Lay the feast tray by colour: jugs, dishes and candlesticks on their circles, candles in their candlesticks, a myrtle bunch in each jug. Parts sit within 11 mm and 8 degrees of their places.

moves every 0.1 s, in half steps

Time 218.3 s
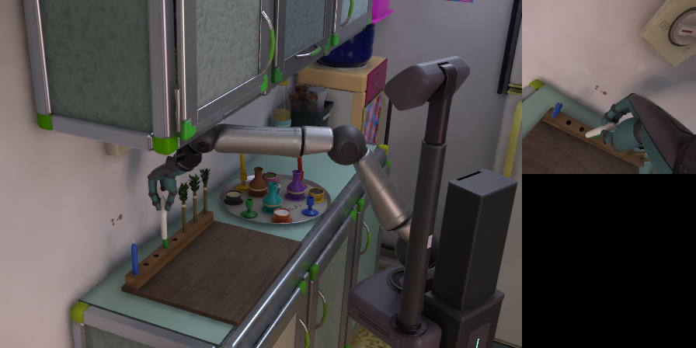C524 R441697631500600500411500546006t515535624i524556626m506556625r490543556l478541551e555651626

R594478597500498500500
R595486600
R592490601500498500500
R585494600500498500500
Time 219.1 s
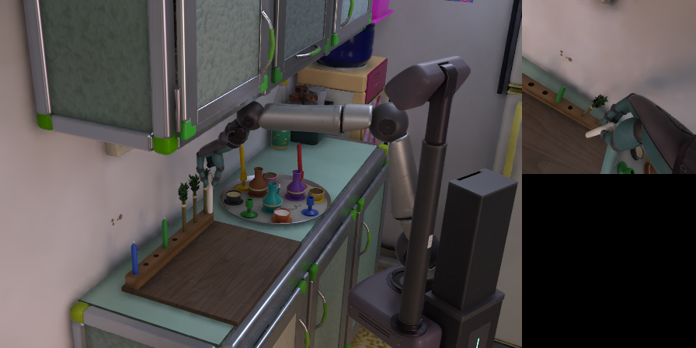C524 R469695665499600499410500544006t515535624i524556626m506556625r490543556l478541551e581639635

R563508621500498500500
R558510625
R555510625500496500500
R555510625
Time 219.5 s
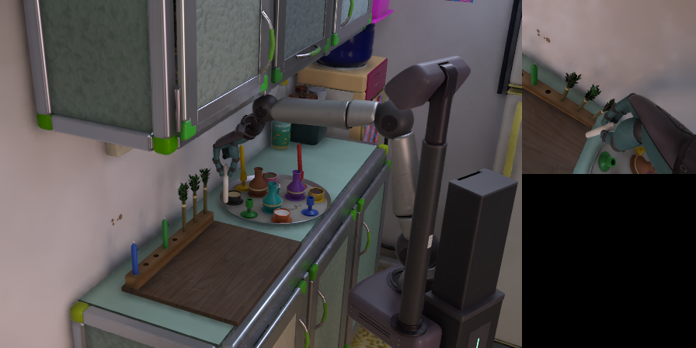C524 R477697683500600499410500543006t515535624i524556626m506556625r490543556l478541551e585638639

R559510623
R566512621500498500500
R574512617
R579512614500498500500
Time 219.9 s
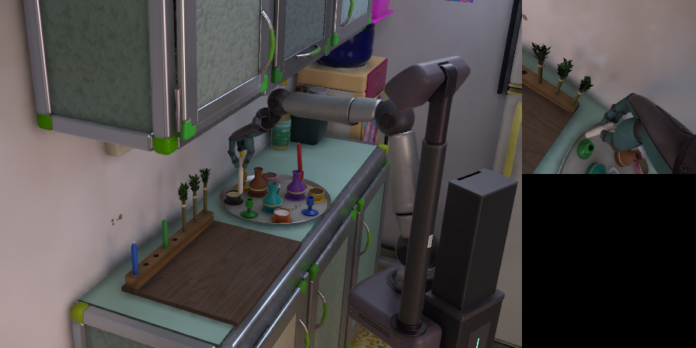C524 R489699706500600499409500541006t515535624i524556626m506556625r490543556l478541551e587639646

R583512609500498500500
R584512604
R585512600502498501500
R582512593
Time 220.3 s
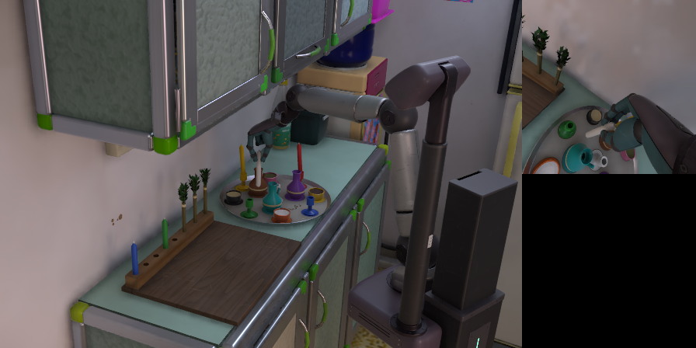C524 R503702724499600499408500540006t515535624i524556626m506556625r490543556l478541551e590641652

R574512584500498500500
R565510573
R553510559501498498500
R540508543
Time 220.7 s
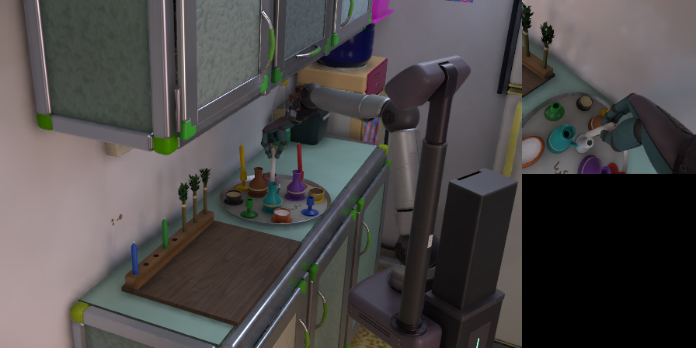C524 R513704736500600499408500539006t515535624i524556626m506556625r490543556l478541551e593643658

R527506528
R516504515
R510502507
R506500502
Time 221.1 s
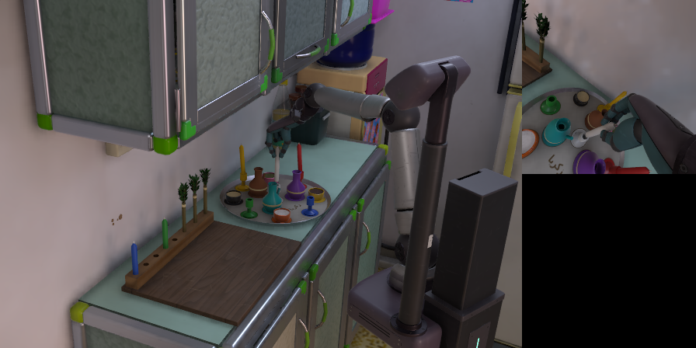C524 R516705739500600500408500539006t515535624i524556626m506556625r490543556l478541551e594643660

hold
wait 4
R502500497
R504510495500500503500
R505518494
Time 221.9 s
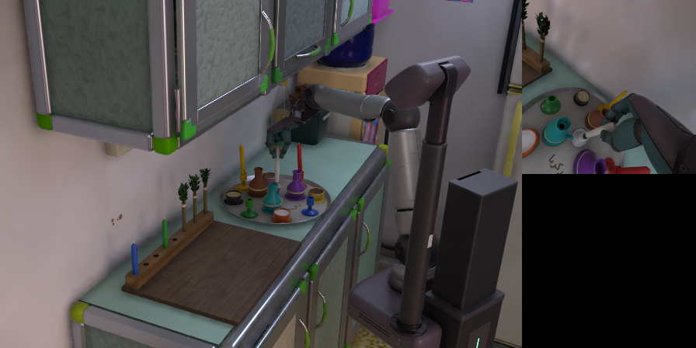C524 R516706739500600500408500539006t515535624i524556626m506556625r490543556l478541551e594643660

R505522494502500504500
R502520497
hold
R503506500500500500500
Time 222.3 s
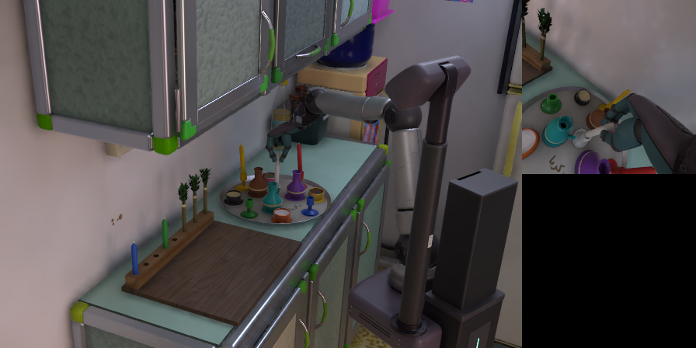C524 R516708738498600501408498539006t515535624i524556625m506556625r490543556l478541551e595643659

hold
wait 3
R501496498
R501492498500500500500
R501490498501500498500
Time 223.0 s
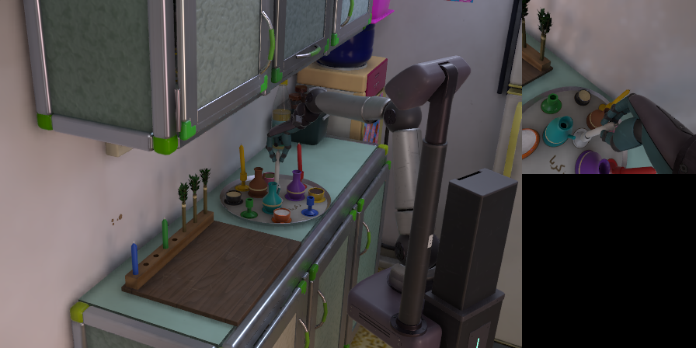C524 R516708738498600501408498539006t515535624i524556626m506556625r490543556l478541551e595643659

R502490497504500498500
R502494497
R502500497501500498500
R501508498
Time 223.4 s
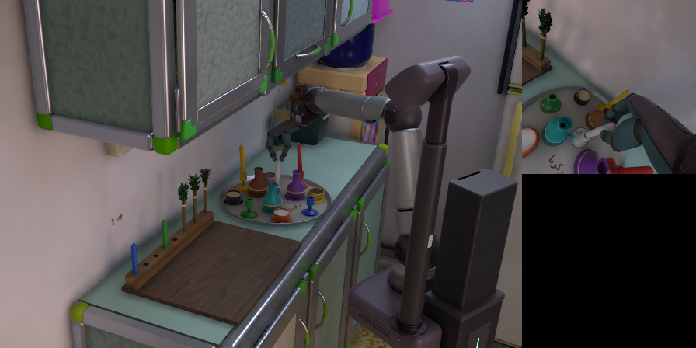C524 R516707738499600502408499539006t515535624i524556626m506556625r490543556l478541551e595643659

R501512498
R501510498
hold
hold
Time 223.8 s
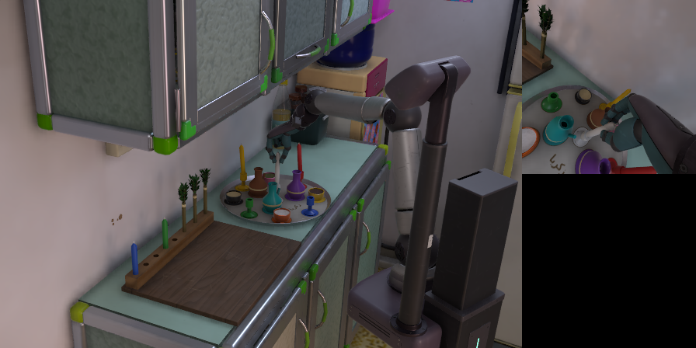C524 R516709738500600502408499539006t515535624i524556626m506556625r490543556l478541551e594643659

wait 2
R503500500
R503506500
R503510500
R501508498
R501504498t501510497i499495498m500495498
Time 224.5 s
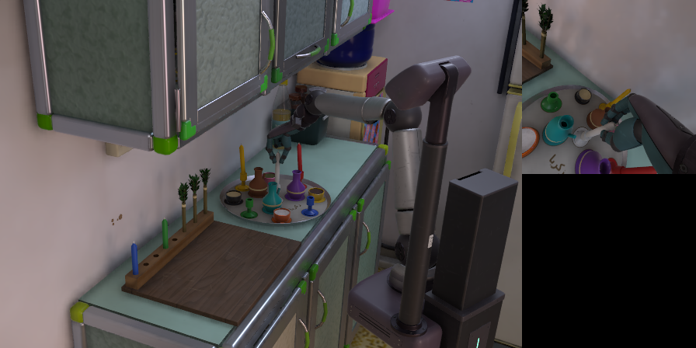C524 R516709738499600502408499539006t515535624i524556625m506556625r490543556l478541551e594643659

Rt500503499i500499499m500499499
Rt500499500i500501500m500501500
Rt500496500i500504500m500503500
Rm500503500
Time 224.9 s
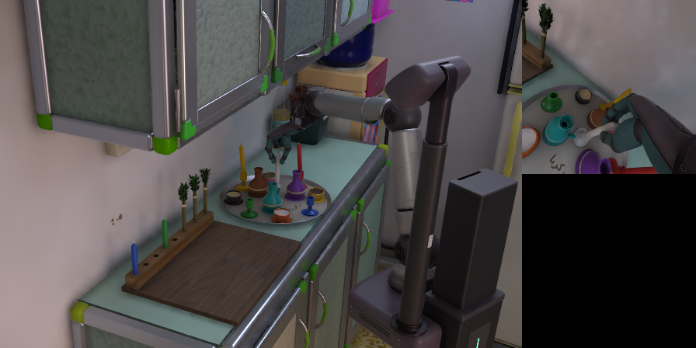C524 R516710738500600502408499539011t515533624i524558625m506559625r490543556l478541551e594643659

hold
R503494500t500501500
R503478500t500501500i500502500m500502500r500498503l501498502
R503462500m500501500r500498506l501498506
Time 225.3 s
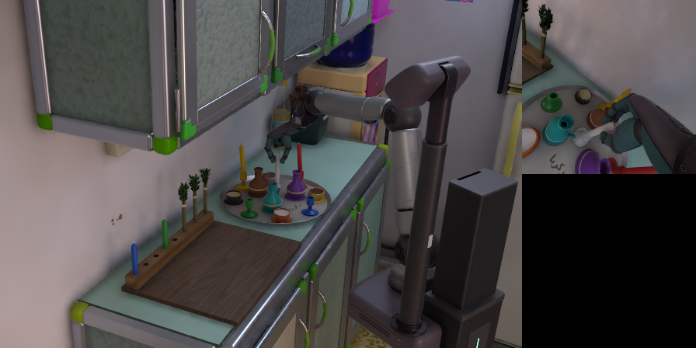C524 R516708738500600502408499539013t515532624i524561625m506561625r490542557l479540552e594643659

R501454498i500501500r500499505
R501458498r500499503l500499503
R501472498r500500502l500500502
Rt500505500i500495500m500495500r500499505l500500503
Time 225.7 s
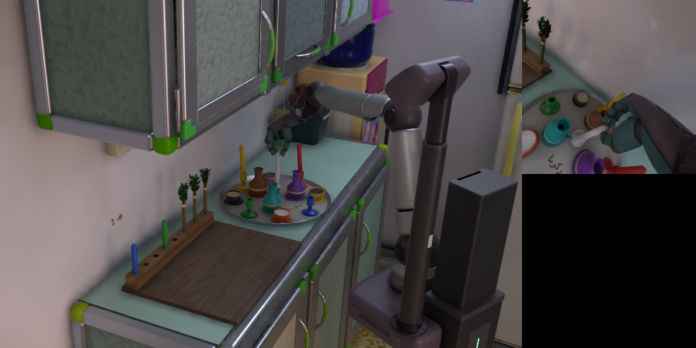C524 R516702738500600502408499539014t515532624i524561625m506561625r490540562l479539557e594642658

hold
Ri500495500m500495500
Rt500504500i500495500m500495500
Rt500504500i500495500m500495500
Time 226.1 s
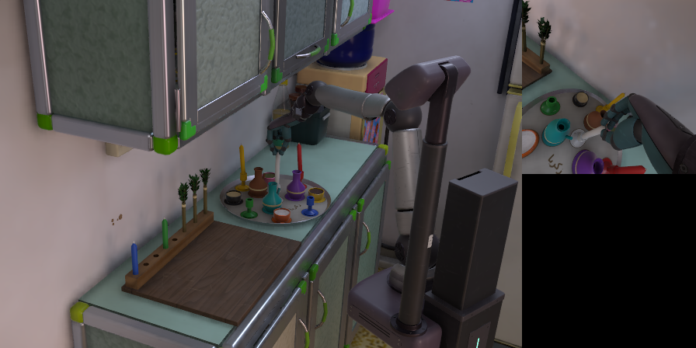C524 R516702738500600502408499539003t515537624i524555626m506555626r490540566l479539559e594642658

Rt500501500i500495500m500499500
Rt500504498i499499499m500498498r500500499
Rt501508497i498497498m499496497r500500497l500500498
R503502500t501510496m499495497l501500497
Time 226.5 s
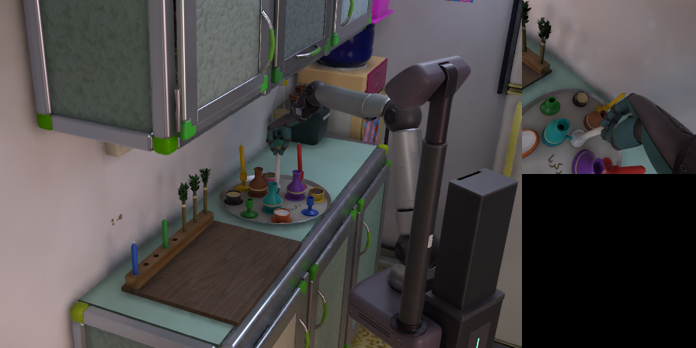C524 R516702738500600502408499539001t515538624i523553625m506555625r490540564l479539558e594642658

R503510500t501510497i499496498r500500497
R501522498r500500497l501501497
R501532498m500494498r500500497
R501540498t501510497r500500497l500500498
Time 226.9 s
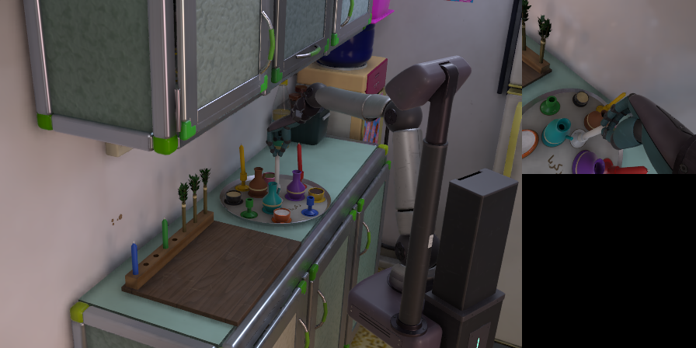C524 R516704738499600502408498539000t516540624i524554625m506553625r490540561l479540555e594642658

R503544500t500505499i499497499m500497499r500500497l500500498
R504548498r500501499l500501498
Rr499502500l500501500
R504528498l500500501
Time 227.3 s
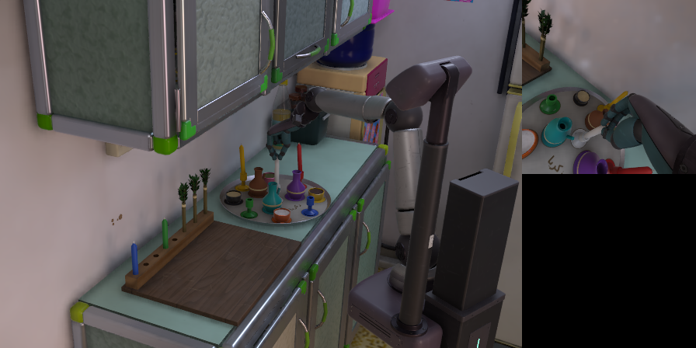C524 R516706738498600503408497539000t515540624i524555625m505553625r490541559l479541553e595642659

R503514500
R503498500t500503499i499497499m500498499
R503494500t500501500i500499500m500499500
R503490500t500499500i500501500m500501500l500500499
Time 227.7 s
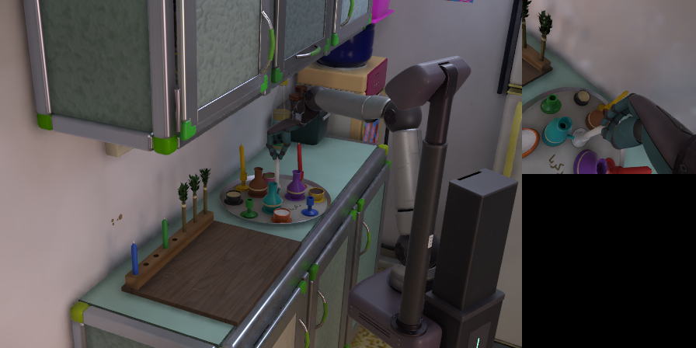C524 R516706738500600502408499539000t515539624i524555625m505554625r490541560l478540554e594643659

R503488500t500497500i500503500m500504500
R503488500t500494500i500506500m500507500r500499500
Rt500492500i500508500m500510500r500499503l500500502
Rt500493500r500499504l500500503
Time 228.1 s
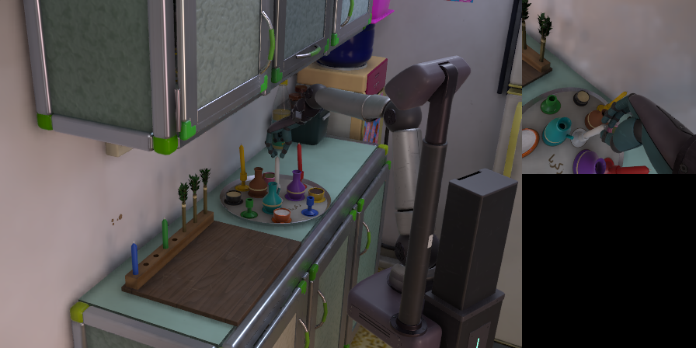C524 R516704738500600502408499539014t515533624i524562625m505562625r490541561l478540555e594643658

Rm501504500r500500504
hold
Rr500500502l500500502
Rt500499501r500500502
R501492496
R499480494l501500501
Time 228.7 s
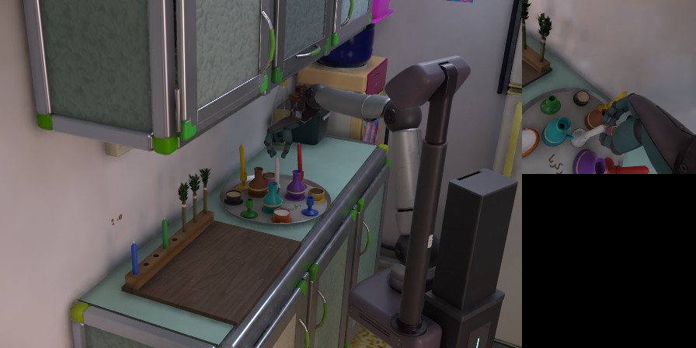C524 R516704738500600502408499539019t515529624i524564625m506564625r490541566l478540558e594642658

R492464481
R481452463l501499501
R464450432500498500500
R451460407500496500500
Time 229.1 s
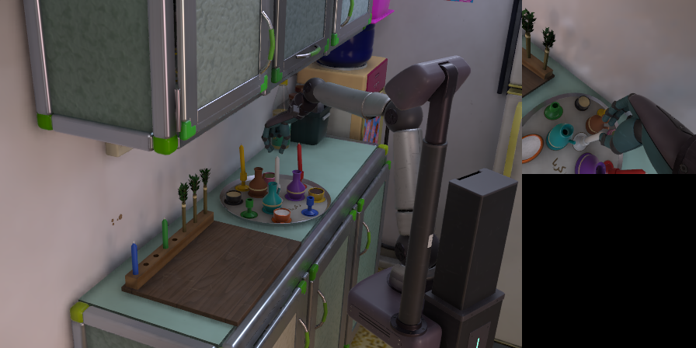C524 R513698733500600502408499539020t515529625i524564625m506564625r490541566l479539559e594641655

R439474388500494500500
R433488381500492500500t500499500i500501500m500501500
R432498378500492500500t500496500i500504500m500504500
R431504377500490500500
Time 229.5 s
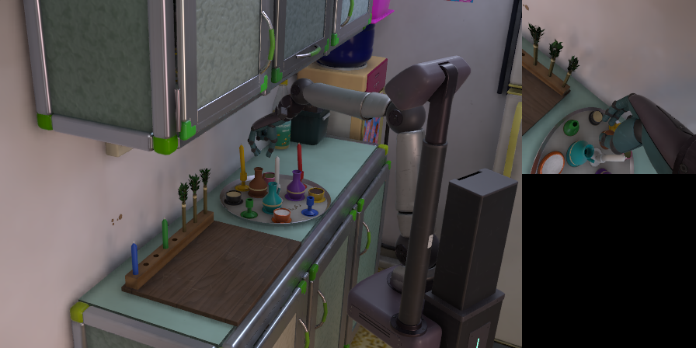C524 R502695714500600502406499535022t515528625i524565625m506565625r490541566l479539559e594638646

R432504378500490500500
R432506375500490500500
R432504378499490502500
R434506376500490500500
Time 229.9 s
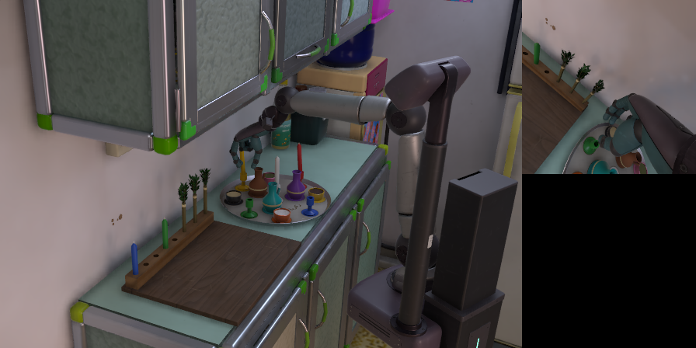C524 R490696693500600502405499530027t515526625i524568625m506568625r490541566l479539559e592637641

R432504378499490502500
R431504377500490500500
R431504377498490499500
R430504378498488499500
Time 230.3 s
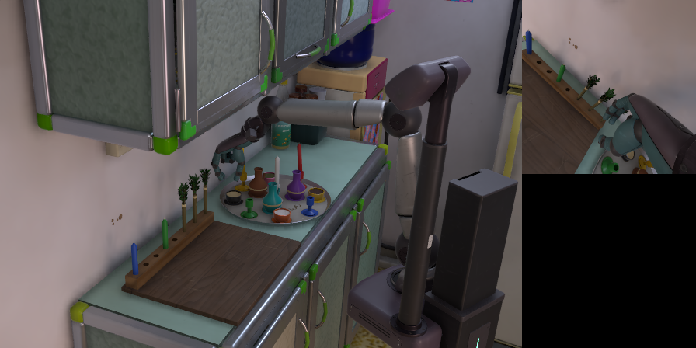C524 R480697676500600502403499525027t515525625i524568625m506568625r490541566l479539559e589637638

R428506380499488502500
R427508381499488502500
R425512384499490502500
R419514388500490500500
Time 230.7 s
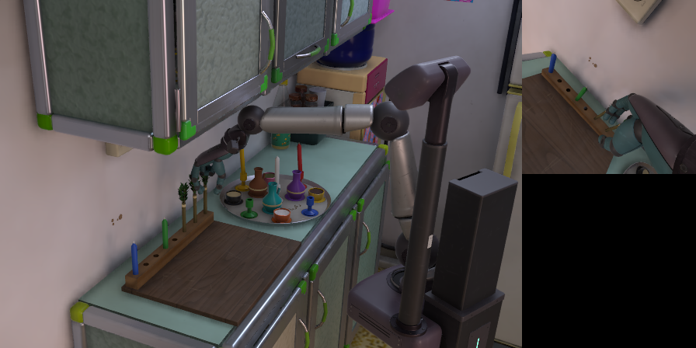C524 R465698653500600501402500517027t515525625i524568625m506568625r490541566l479539559e580639638

R414516392500490500500
R411518392500490500500
R410518394499490502500
R409518395499492502500
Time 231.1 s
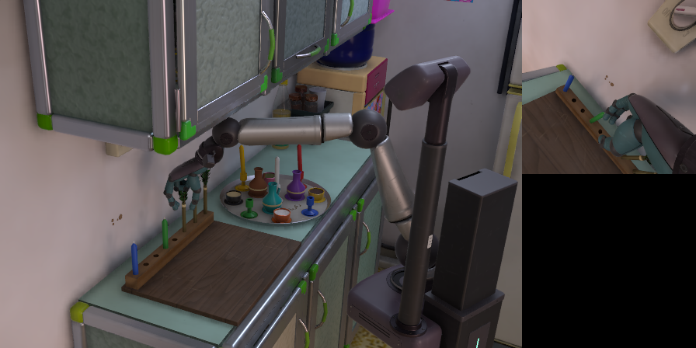C524 R450701635500600501401500512027t515525625i524568625m506568625r490541566l479539559e566645636

R409518398499492502500
R411518399499492502500
R417518404
R426516416500494500500
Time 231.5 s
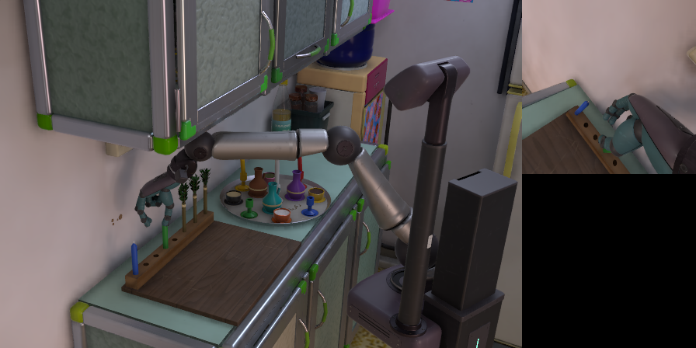C524 R434705618500600500400500507027t515525625i524568625m506568625r490541566l479539559e550655630

R439514431
R455512448
R472508464
R486504479500500503500
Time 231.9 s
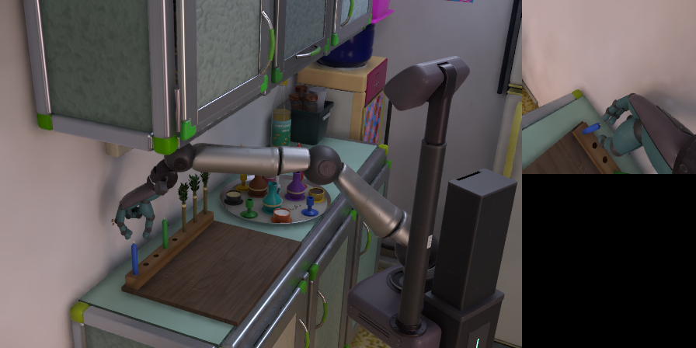C524 R425707608501600500400501506027t515525625i524568625m506568625r490541566l479539559e540665624

R494502491
hold
hold
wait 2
R503500500
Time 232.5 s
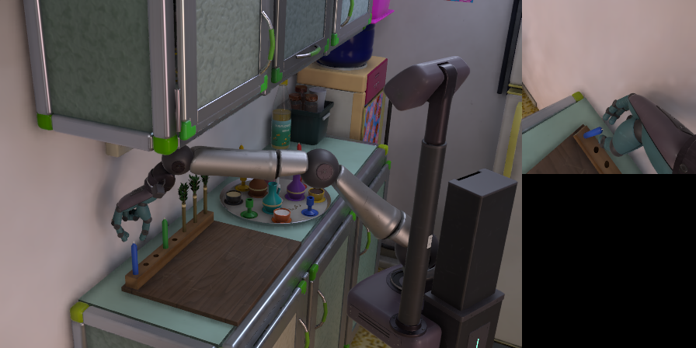C524 R424708607500600500400500506027t515525625i524568625m506568625r490541566l479539559e539666623

R504510501
R504522501498498499500
R504536501
R504544501
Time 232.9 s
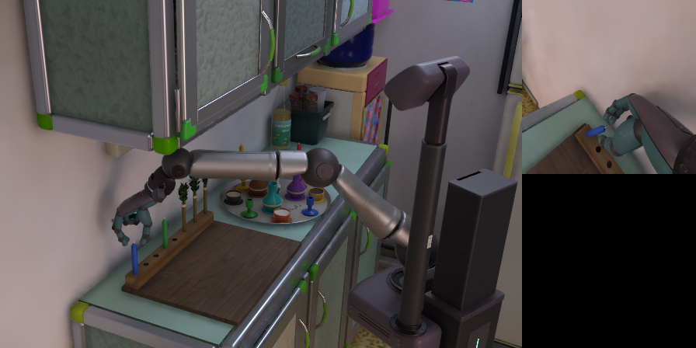C524 R424712607500600500400500505027t515525625i524568625m506568625r490541566l479539559e539666624

R504544498
R504538498t500507500i500495500m500495500
R503526500
R504516501t500507500i500495500m500495500
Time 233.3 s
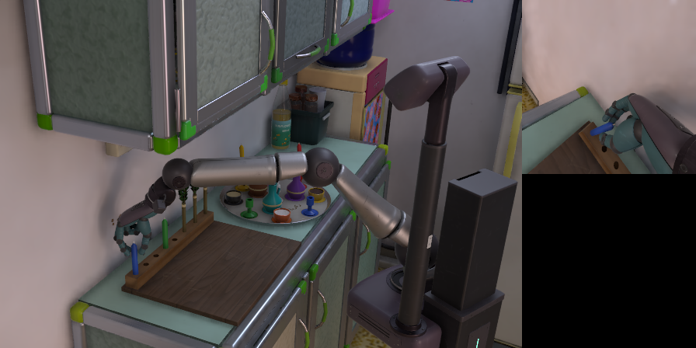C524 R424718607501600500400501505018t515531625i524564625m506564625r490541566l479539559e539666624

Rt500506500i500495500m500495500
R504502501t500505500i500495500m500495500
Rt500506500i500495500m500495500
Rt500506500i500494500m500495500
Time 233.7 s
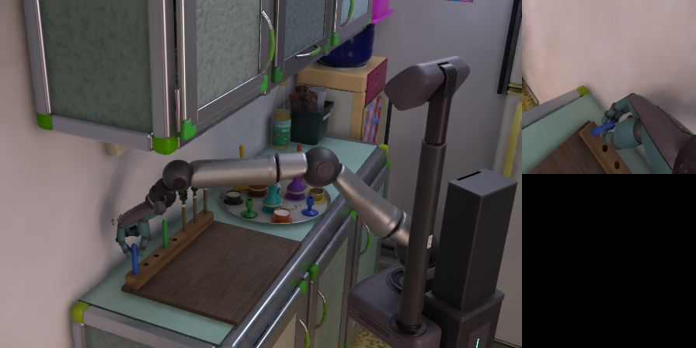C524 R424719607500600500400500505009t515535625i524559626m506559626r490541566l479539559e539665625

Rt500504498i499498499m500499499
Rt501509496i499496498m500497498r500500498l500500499
Rt501514494i498494497m499495497r500500497l500500497
Rt501515494m499493497l501500497
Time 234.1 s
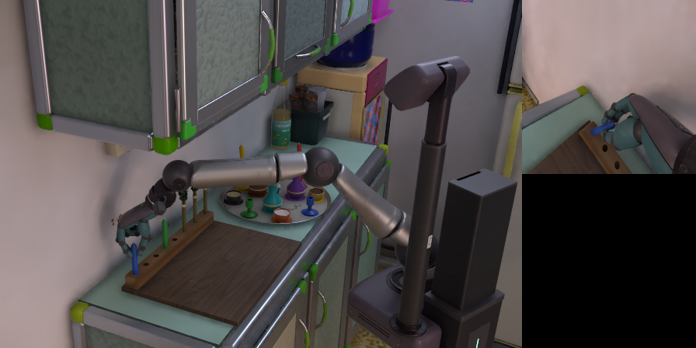C524 R424719607501600500400501505006t515537624i524558625m506559625r490540564l478539557e539666625

Rt501514495r500500497
Rt501509497i499496498m500496498r500500497l501501498
Rl501501498
Rr500500497l500500498
Ri499495499l500500498
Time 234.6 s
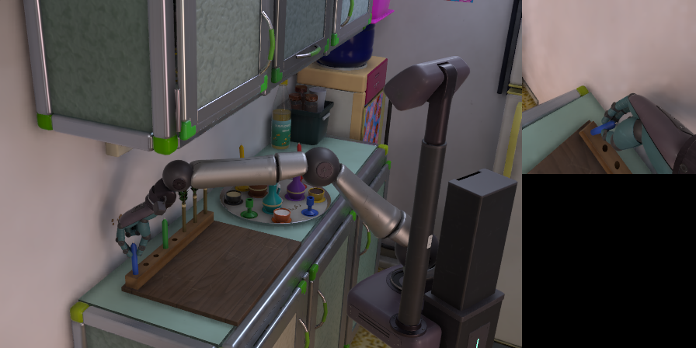C524 R424719607501600500400501505006t515538624i524559625m506559625r490540560l479540554e539665625

hold
R503490500r500501497l500501498
R503476500
R503456500
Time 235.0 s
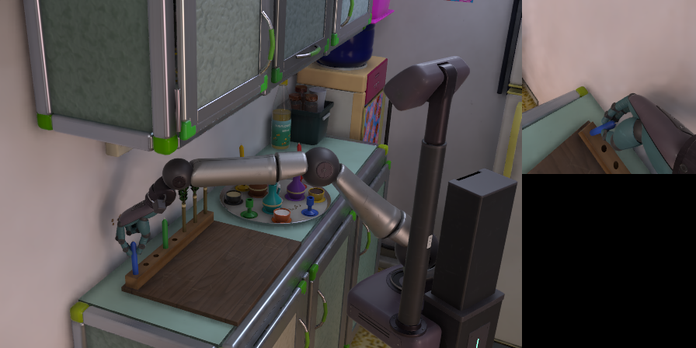C524 R424717607500600500400500505006t515538624i524559625m506559625r490541557l478541552e539665625

R503434500
R506426502r500501499l500501499
R512430507
R525442519
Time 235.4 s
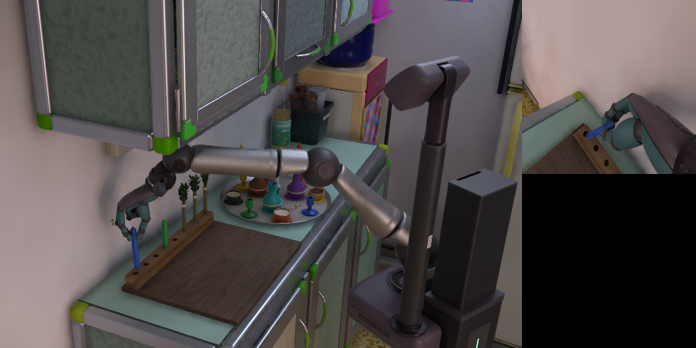C524 R425706608500600500400500505006t515538624i524558625m506560625r490542556l478542551e539665624

R538448532m500495498r499501499
R557458551
R573466566
R588478580t501510497m500494498r500501500
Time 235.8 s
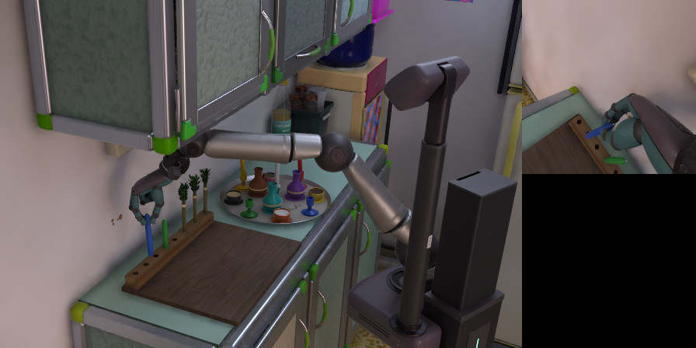C524 R434700616500600500400500505006t516538624i524557625m506560625r489542556l478542551e548657628

R599488588t501511497
R604496595
R607500597i499495498
R607502597t500512496
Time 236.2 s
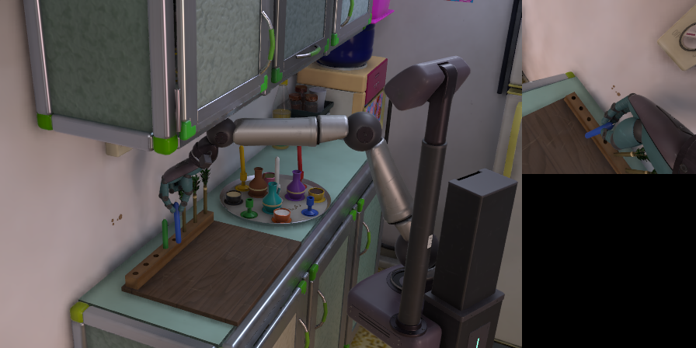C524 R451699632500600500400500505005t516538624i524558625m506560625r490543556l478542551e565645635

R607504597m500493497
R607504597500500500500t501513495
R607504597i499494498
R607502597
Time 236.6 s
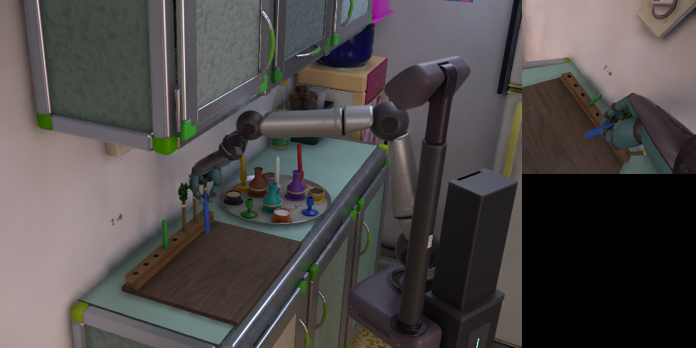C524 R468700648500600500400500505005t516539624i524558625m506560625r490543556l478542551e582639638

R607502597
R607500597
R607500597
R607500597
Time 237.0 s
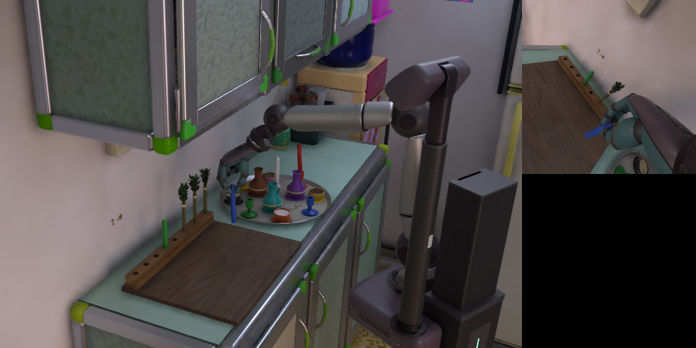C524 R486700665500600500400500505005t516539624i524557625m506560625r490543556l478542551e594636636

R606502599
R606504599
R607504597
R607504597
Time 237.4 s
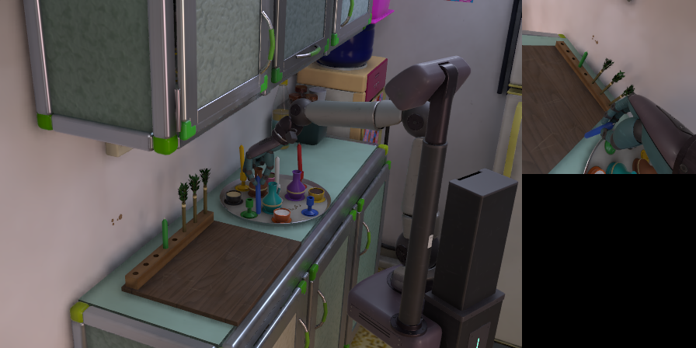C524 R504701681500600500400500505005t516539624i524557625m506560625r490543556l478542551e601635632

R605502596
R606504599
R607504597
R607506597
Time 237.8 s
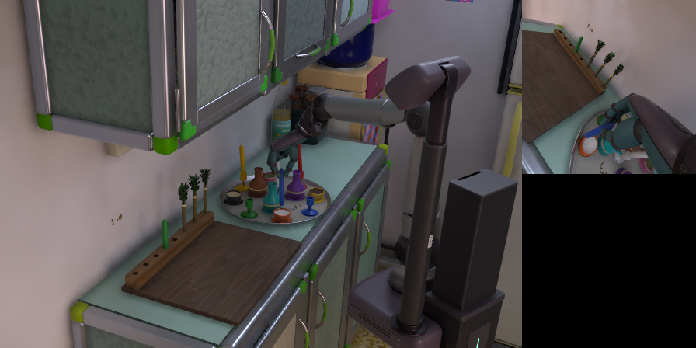C524 R521702698500600500400500505005t516539624i524557625m506560625r490543556l478542551e603634632

R605506596
R598506590
R588506580
R571506565
